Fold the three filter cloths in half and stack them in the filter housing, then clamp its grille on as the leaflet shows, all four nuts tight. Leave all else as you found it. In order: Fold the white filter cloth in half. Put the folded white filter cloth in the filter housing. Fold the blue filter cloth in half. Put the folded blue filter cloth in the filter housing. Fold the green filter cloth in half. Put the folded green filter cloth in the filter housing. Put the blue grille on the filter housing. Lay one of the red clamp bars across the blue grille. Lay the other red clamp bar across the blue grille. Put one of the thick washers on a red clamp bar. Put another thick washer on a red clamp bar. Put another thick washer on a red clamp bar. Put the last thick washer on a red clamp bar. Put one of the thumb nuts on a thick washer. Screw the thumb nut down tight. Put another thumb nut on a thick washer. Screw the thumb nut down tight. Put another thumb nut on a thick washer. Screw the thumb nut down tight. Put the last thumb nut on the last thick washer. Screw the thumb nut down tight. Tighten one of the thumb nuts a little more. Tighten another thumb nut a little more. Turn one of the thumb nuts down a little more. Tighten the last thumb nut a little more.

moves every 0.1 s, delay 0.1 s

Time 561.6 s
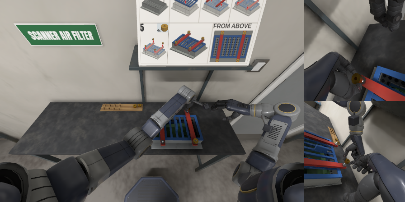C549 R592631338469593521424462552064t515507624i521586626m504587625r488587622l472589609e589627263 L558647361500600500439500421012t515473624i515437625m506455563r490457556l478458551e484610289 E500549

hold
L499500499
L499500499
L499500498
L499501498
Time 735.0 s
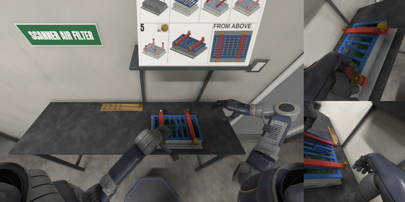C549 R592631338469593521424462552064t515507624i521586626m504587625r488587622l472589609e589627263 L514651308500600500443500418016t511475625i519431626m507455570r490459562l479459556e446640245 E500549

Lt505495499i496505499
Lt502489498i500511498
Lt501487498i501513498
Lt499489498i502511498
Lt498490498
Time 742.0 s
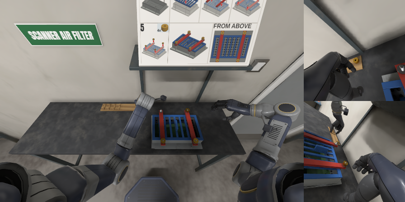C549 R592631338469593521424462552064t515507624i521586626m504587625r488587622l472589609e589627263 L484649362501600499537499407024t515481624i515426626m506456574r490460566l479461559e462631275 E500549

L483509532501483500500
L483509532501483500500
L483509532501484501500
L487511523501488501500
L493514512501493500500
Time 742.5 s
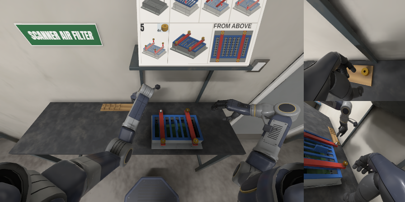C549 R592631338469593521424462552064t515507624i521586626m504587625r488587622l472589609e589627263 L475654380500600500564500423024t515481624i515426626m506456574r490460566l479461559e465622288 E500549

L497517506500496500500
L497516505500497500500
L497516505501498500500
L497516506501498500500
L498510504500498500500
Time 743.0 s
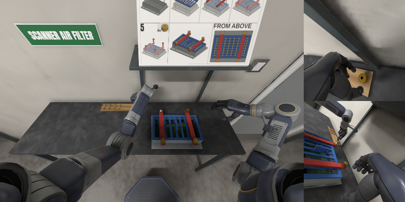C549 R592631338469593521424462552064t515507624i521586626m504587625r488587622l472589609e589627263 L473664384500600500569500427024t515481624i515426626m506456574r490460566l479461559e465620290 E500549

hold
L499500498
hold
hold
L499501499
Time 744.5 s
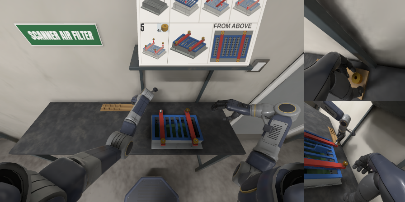C549 R592631338469593521424462552064t515507624i521586626m504587625r488587622l472589609e589627262 L473670385501600501570500429024t515481624i515426626m506456574r490460566l479461559e465620290 E500549

hold
Lt500494500i500506500
hold
L499499500t500495500i500506500
Lt500496500i500506500
Lt500496500i500506500
Lt500496500i500506500
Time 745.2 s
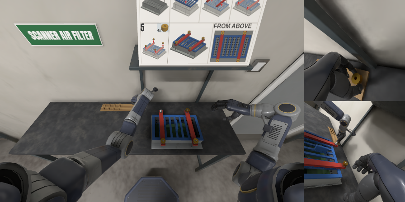C549 R592631338469593521424462552064t515507624i521586626m504587625r488587622l472589609e589627262 L473670385501600501570500429014t515474625i515434626m506456574r490460566l479461559e465620290 E500549

Lt500499499i500503499
Lt500494499i501507498m500500499
Lt501489497i502511496m500500497r500500497l500500497
Lt501486496i502513496
Lm500500497r500500497
Lm500500497r500500497l501499498
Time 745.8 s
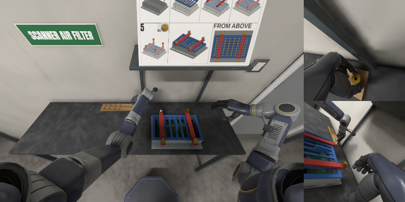C549 R592631338469593521424462552064t515507624i521586626m504587625r488587622l472589609e589627262 L473670385501600501570500429011t515473624i516437625m506456572r490460563l479461557e465620290 E500549

Lm500500497l501499498
Lt501487497m500500497r500500497l501499498
Lm500500497r500499497l500500498
hold
Lm500500497r500499497l500500498
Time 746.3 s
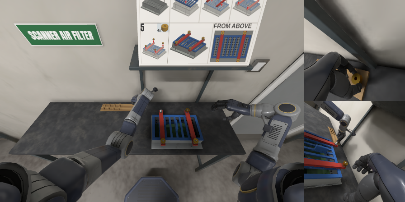C549 R592631338469593521424462552064t515507624i521586626m504587625r488587622l472589609e589627262 L473670385501600501570500429011t515472624i516437625m506456567r490459559l479460554e465620290 E500549

hold
Lm500500497r500499498l500499498
hold
hold
L499497499
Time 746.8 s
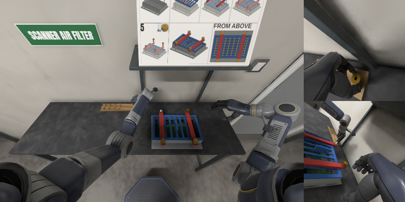C549 R592631338469593521424462552064t515507624i521586626m504587625r488587622l472589609e589627262 L473670385501600501570500429011t515472624i516437625m506456563r490458556l478459551e465620290 E500549

L499495499
L499490499
L499486498
L500484498
L500484497500501500500
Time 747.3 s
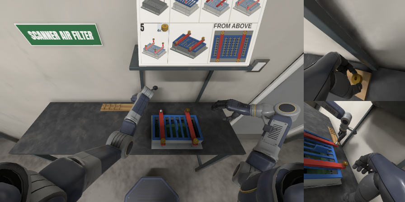C549 R592631338469593521424462552064t515507624i521586626m504587625r488587622l472589609e589627262 L473665385501600501570500429011t515472624i516437625m506456563r490458556l478459551e465620290 E500549

L502482492500504500500
L504481485499508501500
L505479481500510501500
L506479480500510500500
L506480481499510500500
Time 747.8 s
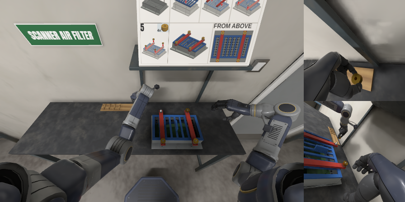C549 R592631338469593521424462552064t515507624i521586626m504587625r488587622l472589609e589627263 L476654378500600501559501420011t515472624i516437625m506456563r490458556l478459551e464625285 E500549

L506481482499510500500
L513485485500511500500
L521490487500513500500
L525492488500514500500
L525492488500514500500
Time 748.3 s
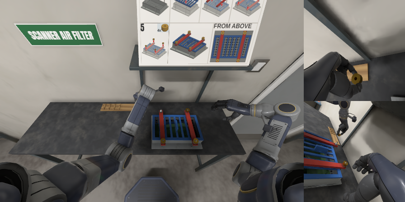C549 R592631338469593521424462552064t515507624i521586626m504587625r488587622l472589609e589627263 L485647370499600500540500408011t515472624i516437625m506456563r490458556l478459551e464627280 E500549

L525491489500514500500
L525491489499514499500
L525492488500513499500
L525492488500513500500
L525492488500514500500
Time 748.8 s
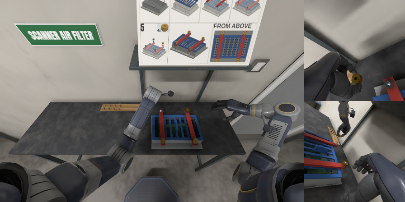C549 R592631338469593521424462552064t515507624i521586626m504587625r488587622l472589609e589627263 L500643365499600500515500401011t515472624i516437625m506456563r490458556l478459551e466628279 E500549

L524492489500513499500
L521499491500511499500
L517506494500508500500
L514510495500507500500
L513509495500507499500
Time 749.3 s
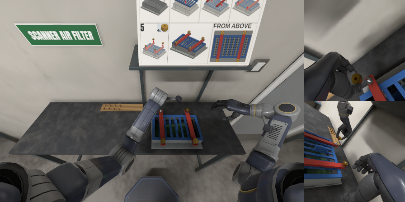C549 R592631338469593521424462552064t515507624i521586626m504587625r488587622l472589609e589627263 L511644361499600500496500400011t515472624i516437625m506456563r490458556l478459551e467628278 E500549

L508505496
L502501498500501500500
hold
L499499499
hold
L499500499
hold
L499500499
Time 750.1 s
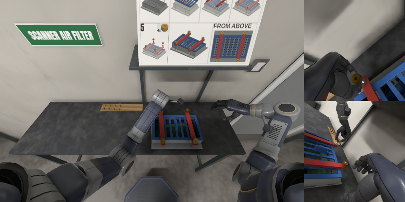C549 R592631338469593521424462552064t515507624i521586626m504587625r488587622l472589609e589627263 L513646360500600500492500400011t515472624i516437625m506456563r490458556l478459551e467628278 E500549

L499500499
L499501498
hold
L499500499
L499500499
L498501499
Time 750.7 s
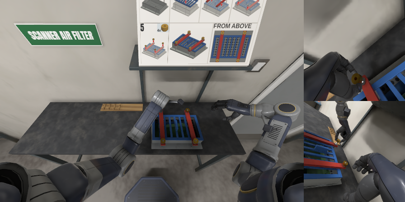C549 R592631338469593521424462552064t515507624i521586626m504587625r488587622l472589609e589627263 L513646360500600500492500400011t515472624i516437625m506456563r490458556l478459551e467628278 E500549

Lt502486497m500499499r499499500
L499501499
hold
L499501499
hold
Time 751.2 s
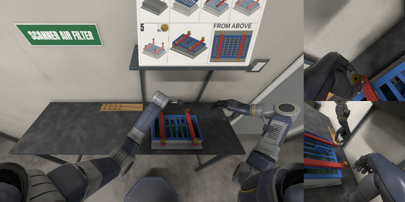C549 R592631338469593521424462552064t515507624i521586626m504587625r488587622l472589609e589627263 L513647360500600500492500400011t516472625i516436625m506455562r490457556l478459551e467628277 E500549

L499501499
hold
L499500499
L499500499
L499501499
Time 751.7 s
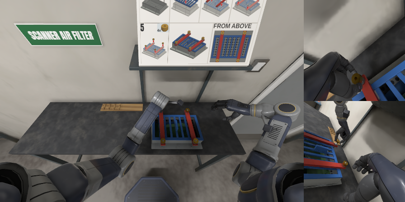C549 R592631338469593521424462552064t515507624i521586626m504587625r488587622l472589609e589627263 L513648360500600500492500400011t516472625i516436625m506455562r490457556l478459551e467628277 E500549

hold
L499500499
L499501498
hold
L499500499
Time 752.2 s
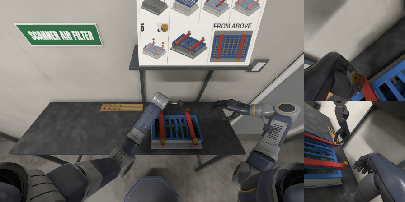C549 R592631338469593521424462552064t515507624i521586626m504587625r488587622l472589609e589627263 L513649360500600500492500400011t516472625i515436625m506455562r490457556l478459551e466629277 E500549

L499500499
L499501499
hold
L499501499
hold
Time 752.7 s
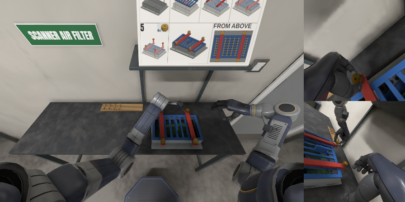C549 R592631338469593521424462552064t515507624i521586626m504587625r488587622l472589609e589627263 L513650360500600500492500400011t516472625i515436625m506455562r490457556l478459551e466629277 E500549

L499501499
hold
L500500499
L500501499
hold
L499499499
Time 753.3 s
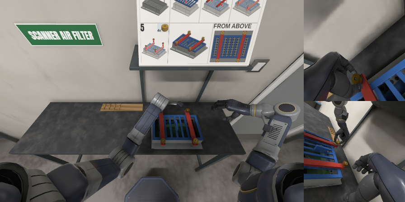C549 R592631338469593521424462552064t515507624i521586626m504587625r488587622l472589609e589627263 L513650360500600500492500400011t516472625i515436625m506455562r490457556l478459551e466629277 E500549

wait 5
Lt501496499i501504499m500500501r500500501l500500501
Lt500504500i500496500m500500502r500501502l500501502
Lt500505500i500495500m500500503r500501502
Li499497500r500500502l501501502
Lt501502500m500500502r500500502
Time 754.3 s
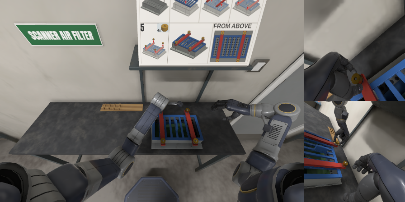C549 R592631338469593521424462552064t515507624i521586626m504587625r488587622l472589609e589627263 L513650360500600500492500400017t515476625i515432625m506455565r490458558l478460553e466629276 E500549

Lt502500500m500501502r500500502l501500502
Lt502499500i500501500
Lt501495499i501505499m500500502r500500501
Lt500490499i501510499
Lt500487498i502513498r500500501
Lt497489498l500500501
Li502511497m500500501
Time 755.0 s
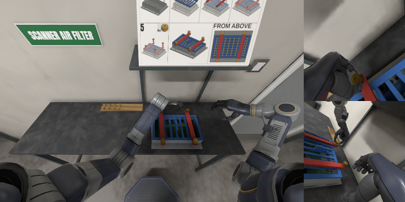C549 R592631338469593521424462552064t515507624i521586626m504587625r488587622l472589609e589627263 L513650360500600500492500400011t517472625i516436626m507456568r490458561l479460555e466629277 E500549

Lt496489498i503511497
L499500499t495488498i504511497
Lt495487498i505512497
Lt495486498i504513497
Lt497485498i503513497r500501501
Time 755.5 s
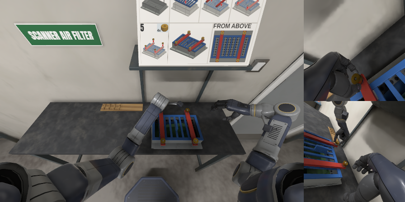C549 R592631338469593521424462552064t515507624i521586626m504587625r488587622l472589609e589627263 L513650360500600500492500400010t510472625i522437626m507456569r490458562l478460556e466629277 E500549

Lt499485498i502513497
Lt501485498i500513496
Lt497497499i503502499
Lt495500499i504499499
Lt496501500i503497500
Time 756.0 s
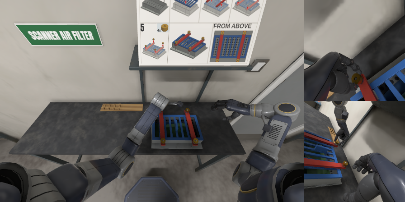C549 R592631338469593521424462552064t515507624i521586626m504587625r488587622l472589609e589627263 L513650360500600500492500400004t502467625i529442626m507456569r490459562l478460556e466629277 E500549

Lt501504500i499495500
Lt509507500i492492500
Lt515508500i486493500
Lt515506500i486495500
Lt510499499i492502500
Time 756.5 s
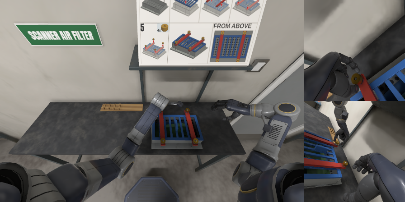C549 R592631338469593521424462552064t515507624i521586626m504587625r488587622l472589609e589627263 L513650360500600500492500400014t507474625i523433625m507456569r490459562l478460556e466629276 E500549

Lt504492499i498508499
Lt501488498i501513498
Lt498489498i502512498
hold
Lt497489498i503511497
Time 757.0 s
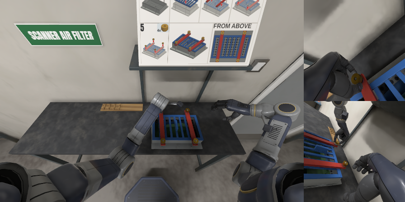C549 R592631338469593521424462552064t515507624i521586626m504587625r488587622l472589609e589627263 L513650360500600500492500400012t516473625i515436626m507456568r490459562l478460556e466629277 E500549

Lt496488497i503511496
Lt495487497i504512496
Lt495486498i505512497
Lt496485498i505513497
Lt498485498i503513497
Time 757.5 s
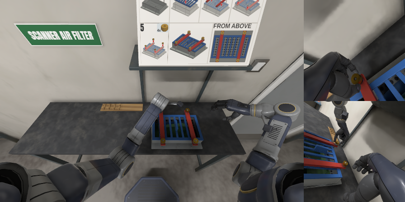C549 R592631338469593521424462552064t515507624i521586626m504587625r488587622l472589609e589627263 L513650360500600500492500400010t508471625i522438626m507456569r490459562l478460556e466629277 E500549

Lt500485498i501513497
Lt497496500i503503500
Lt496499500i504500500
Lt496501499i504498499
Lt499502499i501496499
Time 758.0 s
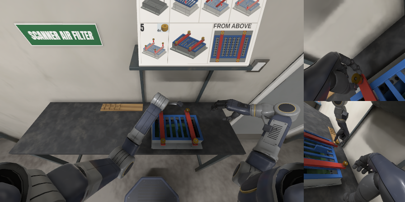C549 R592631338469593521424462552064t515507624i521586626m504587625r488587622l472589609e589627263 L513650360500600500492500400005t501468625i530441626m507456569r490459562l478460556e466629277 E500549

Lt505506500i494493500
Lt513508500i488492500
Lt516507500i485494500
Lt512502500i490499500
Lt506495499i496506499
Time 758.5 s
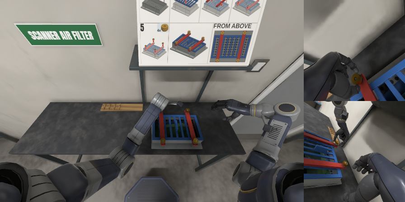C549 R592631338469593521424462552064t515507624i521586626m504587625r488587622l472589609e589627263 L513650360500600500492500400017t514476625i517432625m507456569r490459562l478460556e466629276 E500549

Lt502489498i500511498
Lt500487498i501513498
Lt498489498
Lt497489498i502511498
Lt497489498i504511497
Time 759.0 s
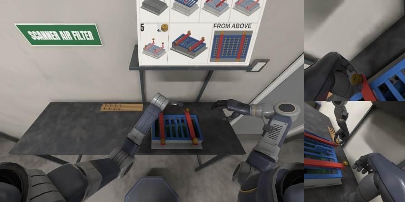C549 R592631338469593521424462552064t515507624i521586626m504587625r488587622l472589609e589627263 L513650360500600500492500400011t516472625i515436626m507456568r490459562l478460556e466629277 E500549

Lt496488498i505511497
Lt495487497i505512496
Lt495485497i504513496
Li503513497
Lt499485498i502513497
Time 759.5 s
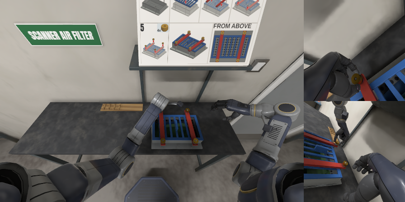C549 R592631338469593521424462552064t515507624i521586626m504587625r488587622l472589609e589627263 L513650360500600500492500400009t507471625i524438626m507456569r490459562l478460556e466629277 E500549

Lt501485499i500513497
Lt496497500i503501500
Lt495500500i504498500
Lt497502500i503497500
Lt503505500i498494500
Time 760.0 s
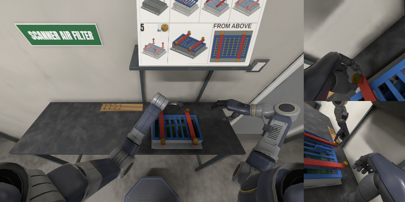C549 R592631338469593521424462552064t515507624i521586626m504587625r488587622l472589609e589627263 L513650360500600500492500400005t499468625i531441626m507456569r490459562l478460556e466629277 E500549

Lt510508500i490492500
Lt516507500i485493500
Lt514504499i487497499
Lt508498499i493503499
Lt503492498i499509498
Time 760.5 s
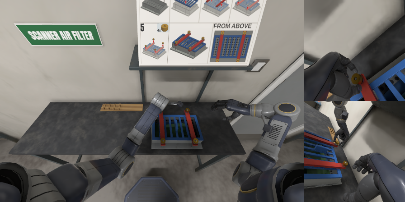C549 R592631338469593521424462552064t515507624i521586626m504587625r488587622l472589609e589627263 L513650360500600500492500400017t514476625i517432626m507456569r490459562l478460556e466629276 E500549

Lt501488498i501512498
Lt498489498i502512498
Lt498489498
Lt497489498i503511497
Lt496488498i504511497
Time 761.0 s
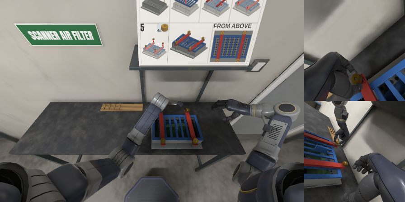C549 R592631338469593521424462552064t515507624i521586626m504587625r488587622l472589609e589627263 L513650360500600500492500400012t515473625i516436626m507456568r490459562l478460556e466629277 E500549

Lt495487498i505512497
Lt496486498i505512497
Lt497485498i504513497
Lt498485498i502513497
Lt500485498i500513497
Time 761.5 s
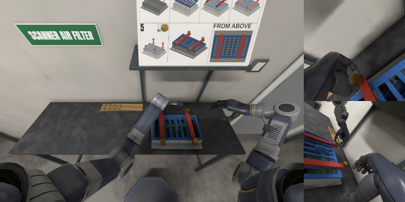C549 R592631338469593521424462552064t515507624i521586626m504587625r488587622l472589609e589627263 L513650360500600500492500400008t507471625i524439626m507456569r490459562l478460556e466629277 E500549

Lt497496499i503503499
Lt496499499i504499499
Lt496501500i504498500
Lt500504500i500495500
Lt507507500i493493500
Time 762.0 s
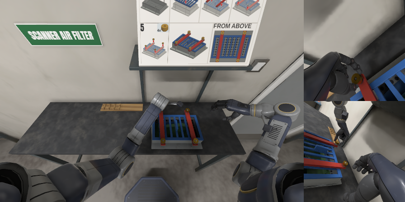C549 R592631338469593521424462552064t515507624i521586626m504587625r488587622l472589609e589627263 L513650360500600500492500400006t499469625i532440626m507456569r490459562l478460556e466629276 E500549

Lt514508500i486492500
Lt516506500i486495500
Lt511500500i491500500
Lt505493499i497507499
Lt501488498i501512498
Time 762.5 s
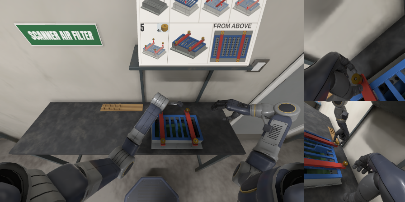C549 R592631338469593521424462552064t515507624i521586626m504587625r488587622l472589609e589627263 L513650360500600500492500400017t516476625i516432626m507456569r490459562l478460556e466629276 E500549

Lt500488498i501512498
Lt498489498
Lt497489497i502511497
Lt496489497i504511496
Lt495488497i505512496
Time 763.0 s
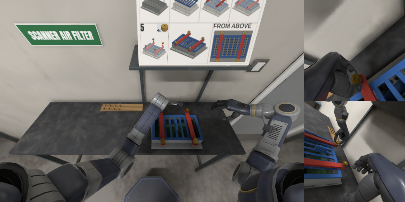C549 R592631338469593521424462552064t515507624i521586626m504587625r488587622l472589609e589627263 L513650360500600500492500400011t515473625i516436626m507456569r490459562l478460556e466629277 E500549

Lt495486498i505512497
Lt495485498i504513497
Lt497485498i503513497
L499500499t499485498i501513497
Li500513497
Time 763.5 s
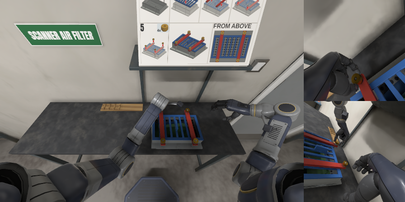C549 R592631338469593521424462552064t515507624i521586626m504587625r488587622l472589609e589627263 L513650360500600500492500400007t504469625i526440626m507456569r490459562l478460556e466629277 E500549

Lt496498500i504501500
Lt496501500i505498500
Lt498503500i502496500
Lt504506500i496494500
Lt512508500i489492500
